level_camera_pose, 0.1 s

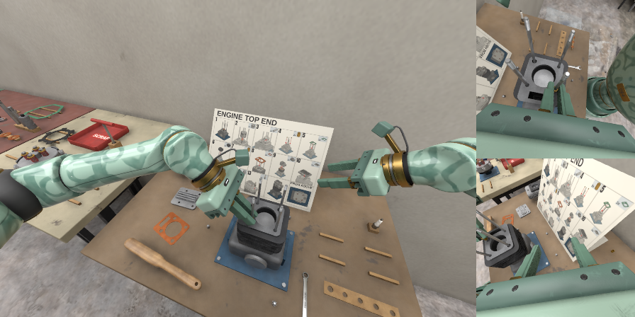R 231 331 312, -57 65 50, 65 -2 76, 60. L 27 362 213, 63 74 -23, -34 0 -94, 9. Base. Head 0 41. Camera 568, 0 66 75, 100 0 0
R558583328443565550565498576060 L507590303563574477466500406009 B500500500 E500500

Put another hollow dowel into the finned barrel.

L507591303563575477466500406000
